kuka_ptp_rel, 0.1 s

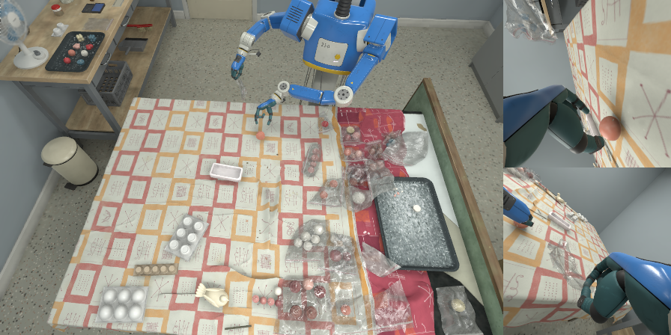R joints -45 44 40 137 51 -58 17, 326 -486 903, 17 -4 -98, 95 -24 17, 0, tips 18 39 105, 19 51 109, 7 45 63. L joints 59 -2 -81 80 -6 -65 15, 523 -244 824, 79 21 -57, -25 97 0, 33, tips 15 -14 124, 16 -80 125, 6 -44 74. Torso joints 585. Base. Camera 1513 87 2072, -47 -19 -86, -37 93 -1

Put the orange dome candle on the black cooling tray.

L: GRIP(34.7)
L: SET_thumb({thumb_x 0.0, thumb_y 1.5, thumb_z 0.5})
L: SET_index({index_x 0.2, index_y -1.1, index_z 0.4})
L: SET_middle({middle_x 0.0, middle_y -0.1, middle_z 3.2})
